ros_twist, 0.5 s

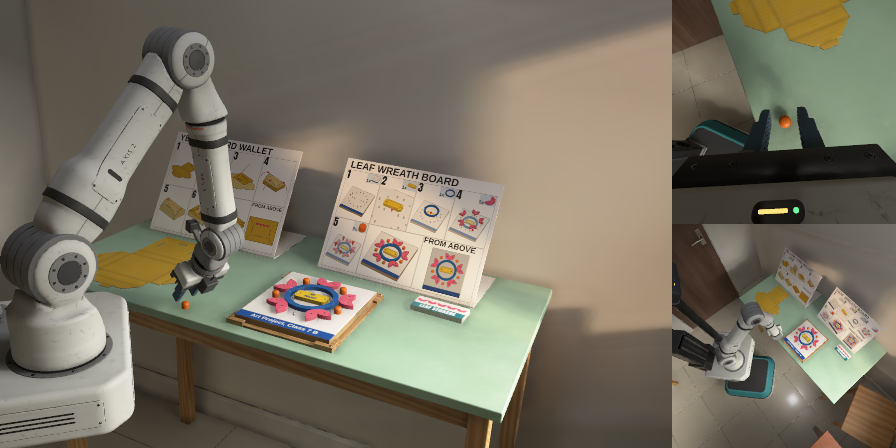R 296 314 819, -29 57 -77, 89 46 0, 32. Camera 175 -1041 1488, 31 89 -35, 95 -31 4

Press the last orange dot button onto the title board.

twist: {linear: {x: -0.001, y: 0.001, z: -0.035}, angular: {x: 0.00, y: 0.00, z: 0.00}}
gripper: {position: 0.032}
